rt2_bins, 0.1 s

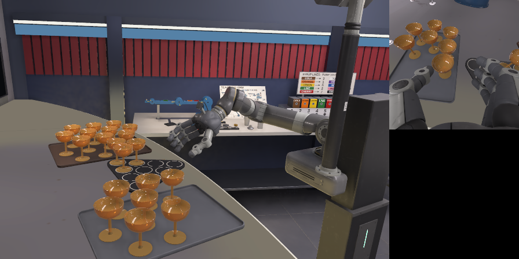R 198 631 183, -11 81 -58, 99 14 0, 96, tips 0 -61 176, 30 58 178, 0 59 179, -30 58 178. Base. Camera -777 1115 575, 84 -45 -29, -46 -88 3

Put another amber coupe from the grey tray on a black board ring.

0 118 132 123 128 128 128 93 128 128 128 128 128 128 128 128 128 128 128 128 128 128 128
